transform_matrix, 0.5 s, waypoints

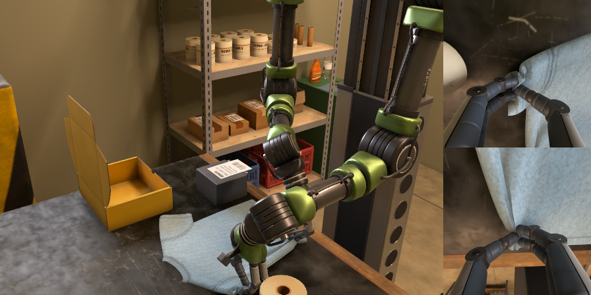R 289 73 867, 0 0 -100, -1 -100 0, 0, tips 0 -6 141, 12 7 144, -12 7 144. L 505 136 866, 0 0 -100, -1 -100 0, 0, tips 0 6 140, 12 -7 144, -12 -7 143. Base. Camera 1047 750 1612, -54 -71 -44, -80 61 0
right matrix: 1.000 -0.008 -0.003 0.289 -0.008 -1.000 -0.003 0.073 -0.003 0.003 -1.000 0.867; gripper: 0.000; thumb: 0.000 -0.006 0.141; index: 0.012 0.007 0.144; middle: -0.012 0.007 0.144
left matrix: 1.000 -0.010 -0.002 0.505 -0.010 -1.000 0.000 0.136 -0.002 0.000 -1.000 0.866; gripper: 0.000; thumb: 0.000 0.006 0.140; index: 0.012 -0.007 0.144; middle: -0.012 -0.007 0.143
base: 0.000 0.000 0.000

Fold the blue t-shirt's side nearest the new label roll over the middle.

right matrix: 1.000 0.001 -0.001 0.290 0.001 -1.000 -0.002 0.079 -0.001 0.002 -1.000 0.868; thumb: 0.000 0.017 0.128; index: 0.012 -0.012 0.134; middle: -0.012 -0.014 0.133
left matrix: 1.000 -0.010 -0.001 0.507 -0.010 -1.000 0.015 0.142 -0.002 -0.015 -1.000 0.867; thumb: 0.000 -0.016 0.128; index: 0.012 0.012 0.134; middle: -0.012 0.012 0.135
base: 0.000 0.001 0.000
